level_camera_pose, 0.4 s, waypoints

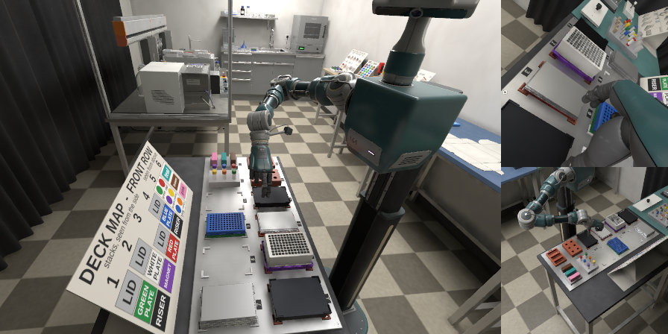R 73 509 667, 0 100 0, 10 0 -100, 86, tips 15 -1 125, 24 99 126, 6 100 125, -10 40 65, -21 39 59. Base. Camera 613, 3 55 84, 100 -5 0
R518627417500600500510500400086t500500500i500500500m500500500r500500500l500500500 B500500500

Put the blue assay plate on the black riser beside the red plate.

R491631392500600500511500401091t500495499i500500499m500499500r500500501l500500501
